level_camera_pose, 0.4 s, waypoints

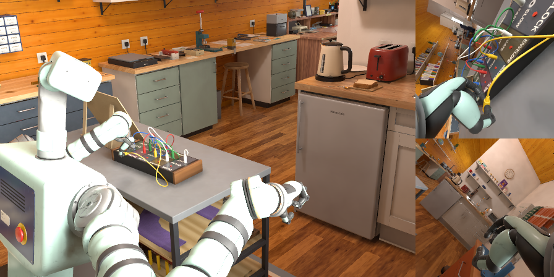R 176 497 851, 36 87 35, 62 -50 61, 12, tips 14 22 90, 14 56 91, 6 37 62. L -348 660 1598, -37 91 17, -37 2 -93, 2, tips 15 -27 90, 16 -48 91, 6 -37 55. Base. Camera 748, -1 35 94, 100 4 0
R544624463536587535562450561012t500500500i500500500m500500500 L413665650463591517463502407002t500500500i500500500m500500500 B500500500

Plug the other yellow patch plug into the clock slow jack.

R544624463536587535562450561013m499500499 L421659645485599505478502403001t501496498i501506497m500499498
